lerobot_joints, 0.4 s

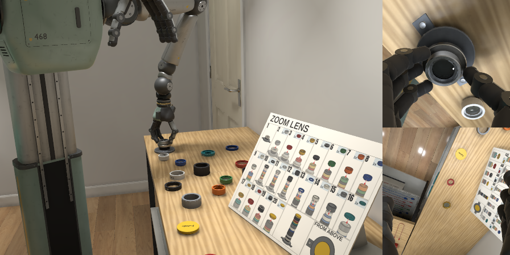R joints 135 -2 -116 82 -71 48 81, 515 45 1348, 0 0 -100, 0 100 0, 126, tips 0 -75 145, 23 74 147, 0 74 147, -23 74 147. L joints 0 99 -114 119 23 -17 -79, -57 484 904, -4 -2 -100, 92 38 -5, 48, tips 0 30 144, 23 -27 146, 0 -36 147, -23 -23 144. Torso joints 922. Base. Camera 1305 -458 1363, -76 61 -24, 63 77 -5
{"right_j1.pos": 134.8, "right_j2.pos": -1.6, "right_j3.pos": -115.7, "right_j4.pos": 81.6, "right_j5.pos": -70.7, "right_j6.pos": 48.2, "right_j7.pos": 81.2, "right_grip.pos": 100, "right_thumb_x.pos": 0.0, "right_thumb_y.pos": -75.3, "right_thumb_z.pos": 145.1, "right_index_x.pos": 23.0, "right_index_y.pos": 73.6, "right_index_z.pos": 146.7, "right_middle_x.pos": 0.0, "right_middle_y.pos": 73.6, "right_middle_z.pos": 146.7, "right_ring_x.pos": -23.0, "right_ring_y.pos": 73.6, "right_ring_z.pos": 146.7, "left_j1.pos": -0.3, "left_j2.pos": 98.9, "left_j3.pos": -114.2, "left_j4.pos": 119.4, "left_j5.pos": 22.8, "left_j6.pos": -17.3, "left_j7.pos": -79.2, "left_grip.pos": 38, "left_thumb_x.pos": 0.0, "left_thumb_y.pos": 29.9, "left_thumb_z.pos": 144.5, "left_index_x.pos": 23.0, "left_index_y.pos": -26.8, "left_index_z.pos": 145.6, "left_middle_x.pos": 0.0, "left_middle_y.pos": -35.9, "left_middle_z.pos": 147.1, "left_ring_x.pos": -23.0, "left_ring_y.pos": -23.4, "left_ring_z.pos": 144.1, "t1.pos": 922.2, "forward.pos": 0.0, "left.pos": 0.0, "turn_left.pos": 0.0}

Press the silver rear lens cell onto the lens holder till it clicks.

{"right_j1.pos": 134.9, "right_j2.pos": -1.6, "right_j3.pos": -115.7, "right_j4.pos": 81.7, "right_j5.pos": -70.7, "right_j6.pos": 48.1, "right_j7.pos": 81.2, "right_grip.pos": 100, "right_thumb_x.pos": 0.0, "right_thumb_y.pos": -75.3, "right_thumb_z.pos": 145.1, "right_index_x.pos": 23.0, "right_index_y.pos": 73.6, "right_index_z.pos": 146.8, "right_middle_x.pos": 0.0, "right_middle_y.pos": 73.6, "right_middle_z.pos": 146.8, "right_ring_x.pos": -23.0, "right_ring_y.pos": 73.6, "right_ring_z.pos": 146.8, "left_j1.pos": -1.3, "left_j2.pos": 100.0, "left_j3.pos": -115.5, "left_j4.pos": 120.8, "left_j5.pos": 26.2, "left_j6.pos": -17.0, "left_j7.pos": -81.0, "left_grip.pos": 37, "left_thumb_x.pos": 0.0, "left_thumb_y.pos": 30.6, "left_thumb_z.pos": 145.5, "left_index_x.pos": 23.0, "left_index_y.pos": -28.7, "left_index_z.pos": 146.7, "left_middle_x.pos": 0.0, "left_middle_y.pos": -32.0, "left_middle_z.pos": 146.8, "left_ring_x.pos": -23.0, "left_ring_y.pos": -28.3, "left_ring_z.pos": 145.7, "t1.pos": 922.2, "forward.pos": 0.1, "left.pos": -0.2, "turn_left.pos": 0.0}
